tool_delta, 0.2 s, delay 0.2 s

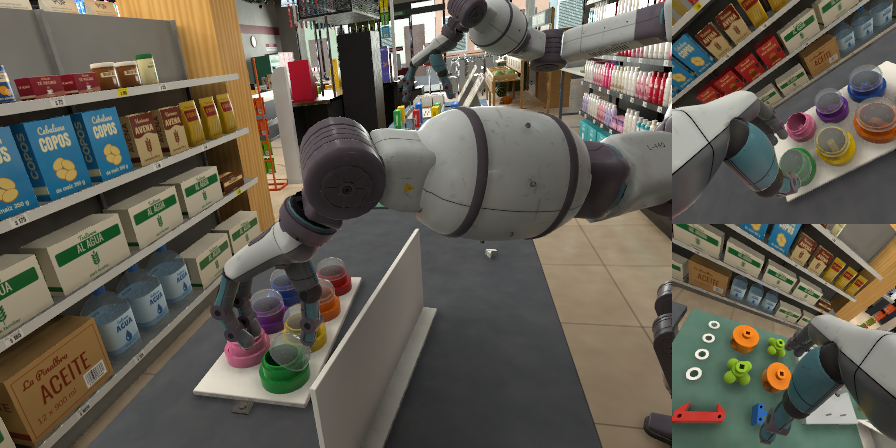R 266 130 1365, 0 100 0, -81 0 59, 119, tips 21 -14 152, 30 130 154, 6 130 155. L -116 322 482, -1 100 0, 96 1 -27, 60, tips 22 -18 153, 30 -98 154, 6 -98 155. Base. Camera 402, -4 35 94, 99 12 0

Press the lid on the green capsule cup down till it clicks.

R500500500t500500500 L505514513514494500498t500499500i500501500m500501500 B500500500
